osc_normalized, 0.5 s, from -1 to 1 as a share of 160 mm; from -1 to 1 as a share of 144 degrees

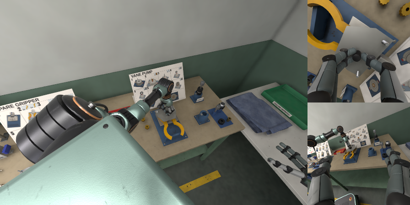R 600 -177 1147, 16 97 -16, 92 -21 -33, 126, tips 0 -75 146, 12 74 147, -12 74 147. L 529 365 970, 1 -11 -99, -5 99 -11, 11, tips 0 13 143, 12 -14 145, -12 -16 146. Base. Head 46 51. Camera 108 55 1701, 44 45 -77, 72 -70 0

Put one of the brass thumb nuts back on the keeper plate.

[0.000, 0.000, 0.000, 0.000, 0.000, 0.000, -1.00, 0.000, 0.000, 0.000, 0.000, 0.000, 0.000, 0.000, 0.000, 0.000, -0.029, 0.028, 0.215, 0.005, 0.000, 0.021, 0.35, 0.000, 0.095, 0.015, 0.000, -0.083, 0.008, 0.000, -0.077, 0.008, 0.000, 0.000, 0.000, 0.000, 0.000]
